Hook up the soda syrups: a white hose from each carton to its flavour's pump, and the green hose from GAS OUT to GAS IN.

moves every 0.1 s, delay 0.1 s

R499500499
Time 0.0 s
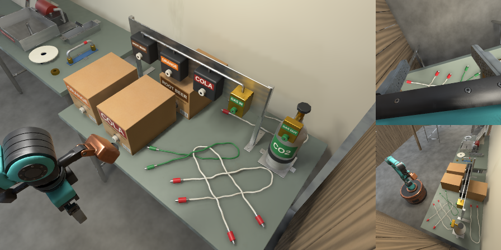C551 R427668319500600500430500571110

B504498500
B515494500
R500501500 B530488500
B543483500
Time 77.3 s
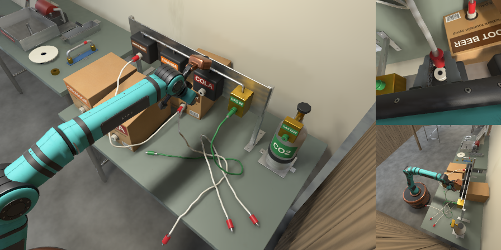C551 R507699442534585541423500564021

R509497503
R512497505498500501500
R511497506
R509498506
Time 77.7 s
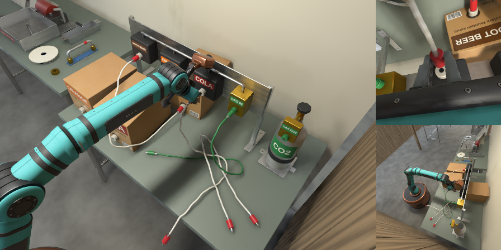C551 R510698444533586540423500564021

R507499507
R506499506
R505500506
R504501506
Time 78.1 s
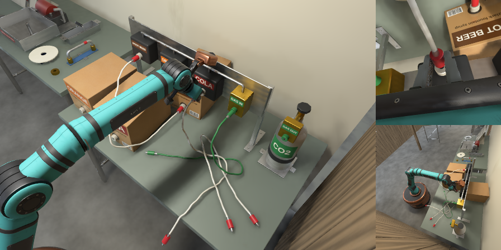C551 R513698446533586539423500564021

R504500506
R505499506
R505500506
R506500507
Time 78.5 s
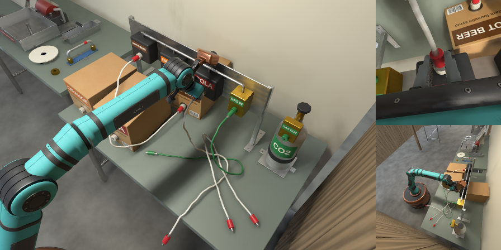C551 R514698448533586539423500564021

R505500507
R505500507
R504500506
R503500504
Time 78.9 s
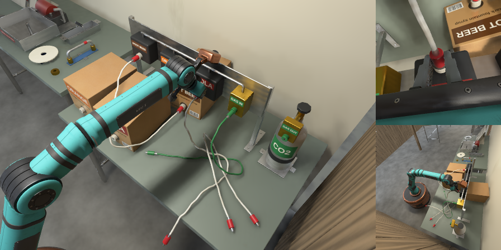C551 R515698449532587538423500564021

hold
hold
hold
hold
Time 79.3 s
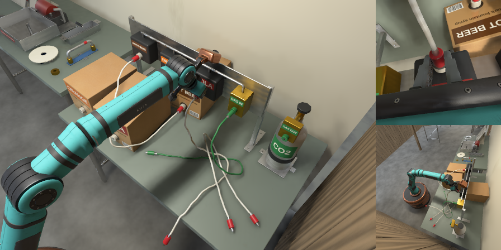C551 R516698449532587538423500564021

R500500500
R498500498
hold
R498500497
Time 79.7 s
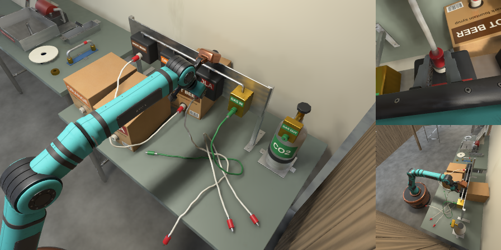C551 R516698449533586539423500564021

R498500498
hold
hold
R498500499500500500519
R498498498
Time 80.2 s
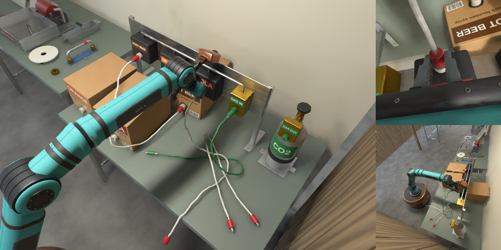C551 R516698449533586540423500564021

R495489494
R492480489
R488474484499498500500
R486475481498496500500
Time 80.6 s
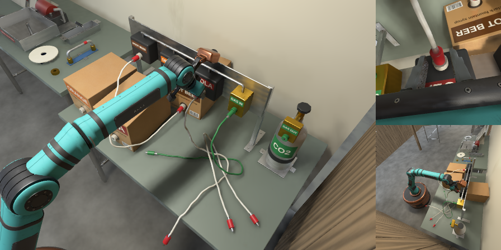C551 R514694447533586539423500564040

R485485476496491500500
R483497471494486500500
R482508466492482500500
R480513463491480500500
